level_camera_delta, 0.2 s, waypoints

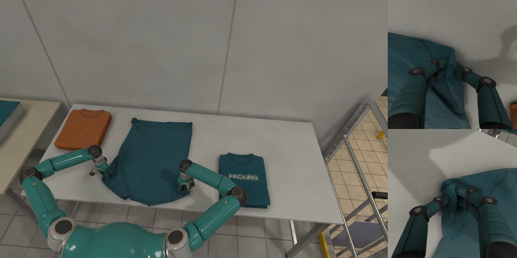R 2 1312 708, 0 100 -1, -96 0 -28, 10, tips 0 -12 146, 12 15 147, -12 16 147. L -474 1312 791, 1 100 0, -87 1 50, 11, tips 0 13 146, 12 -13 147, -12 -17 146. Base. Camera 1332, 3 74 67, 100 -4 0

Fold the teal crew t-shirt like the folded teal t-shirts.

R500503499500500499490t500506500i500494500m500495500 L500503500500500501489t500495500i500505500m500505500 B500500500
